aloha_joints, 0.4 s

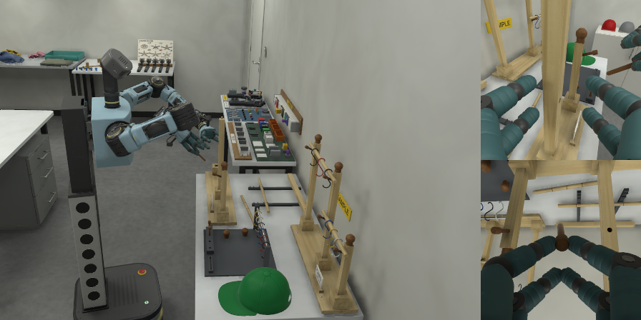R joints 118 22 -104 133 70 -101 35, 416 -85 310, 68 -27 -68, 32 94 -6, 8, tips 19 -11 130, 19 13 130, -19 6 130, -19 -5 130. L joints 107 43 -131 96 31 39 149, 517 24 287, 12 -97 -20, -99 -13 5, 46, tips 19 31 131, 19 -31 131, -19 -31 131, -19 31 131. Torso joints 702. Base. Camera 40 -1786 1060, 29 86 -42, 95 -30 5
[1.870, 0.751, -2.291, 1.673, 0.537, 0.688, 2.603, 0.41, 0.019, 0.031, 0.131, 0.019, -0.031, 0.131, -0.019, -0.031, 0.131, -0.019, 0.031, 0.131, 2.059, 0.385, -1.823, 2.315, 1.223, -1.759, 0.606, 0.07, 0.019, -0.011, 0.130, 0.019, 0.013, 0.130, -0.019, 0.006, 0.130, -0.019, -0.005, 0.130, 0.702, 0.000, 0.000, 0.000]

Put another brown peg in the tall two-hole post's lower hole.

[1.830, 0.465, -2.267, 1.205, 0.448, 1.145, 2.753, 0.41, 0.019, 0.031, 0.132, 0.019, -0.031, 0.131, -0.019, -0.031, 0.131, -0.019, 0.031, 0.131, 2.086, 0.070, -1.955, 2.240, 0.976, -1.785, 0.796, 0.00, 0.019, -0.004, 0.128, 0.019, 0.002, 0.126, -0.019, -0.004, 0.125, -0.019, 0.005, 0.125, 0.701, 0.000, 0.000, 0.000]
